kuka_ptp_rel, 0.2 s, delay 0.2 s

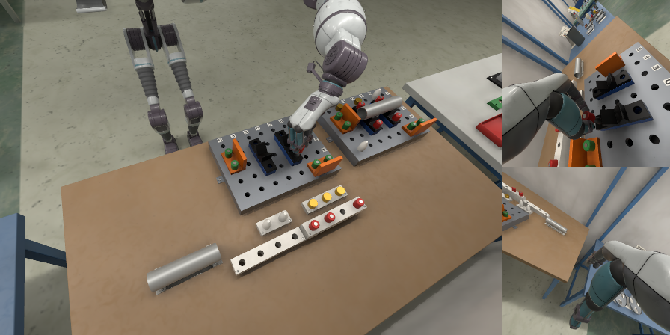R joints 96 89 -31 131 -94 86 -139, 543 -404 316, 0 0 -100, 100 0 0, 119, tips 21 -14 152, 30 130 154, 6 130 155. L joints 126 57 -93 86 112 -51 -53, 855 307 128, 26 4 -97, -34 94 -5, 8, tips 21 -36 153, 24 -75 155, 9 -55 80. Torso joints 350. Base. Camera 1169 -41 674, -45 27 -85, 38 92 9

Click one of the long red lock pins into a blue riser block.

R: PTP_REL {A1 0.02, A2 -0.31, A3 0.01, A4 -0.10, A5 -0.16, A6 0.25, A7 0.03}
L: PTP_REL {A1 -0.63, A2 -0.10, A3 -0.07, A4 -0.18, A5 -0.03, A6 0.53, A7 -0.34}
L: GRIP(0.0)
